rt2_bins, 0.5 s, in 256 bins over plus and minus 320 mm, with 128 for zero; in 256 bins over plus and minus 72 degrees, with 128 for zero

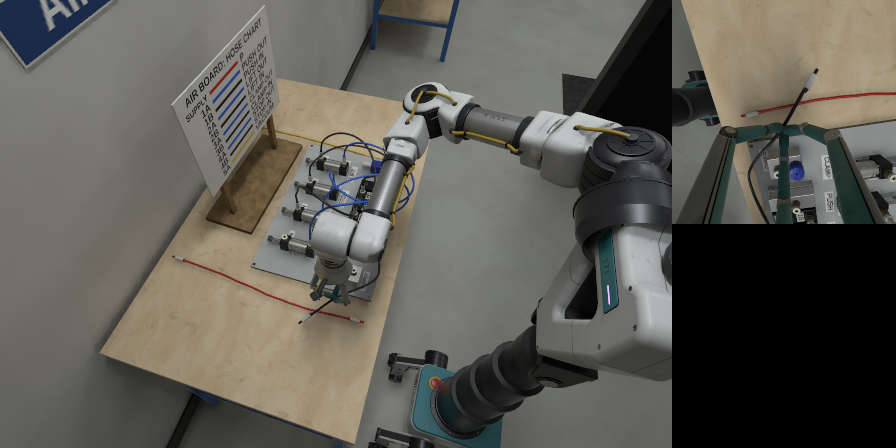R 461 -41 929, 1 0 -100, 78 -63 0, 0, tips 0 -8 200, 1 3 199, -6 3 201. Base. Camera 330 331 1841, 18 -53 -83, -95 -31 -1

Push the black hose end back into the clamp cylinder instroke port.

0 126 129 130 128 128 131 233 128 128 128 128 128 128 128 128 128 128 128 128
